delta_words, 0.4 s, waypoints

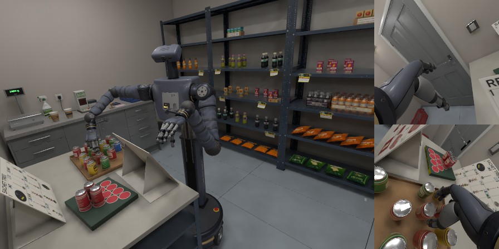R -656 568 1217, 0 100 0, 30 0 -95, 62, tips 15 8 124, 23 85 125, 6 85 125, -10 40 66, -22 39 59. L -124 366 792, -26 82 -51, 37 57 73, 96, tips 15 12 123, 21 -106 124, 4 -106 125, -13 -107 122, -28 -104 102. Base. Camera 694, -3 34 94, 100 9 0

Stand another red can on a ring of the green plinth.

R down 23 near 1 tipaway 0 open 1t500500500i500500500m500500500r500500500l500500500 L right 0 tipaway 0 B500500500
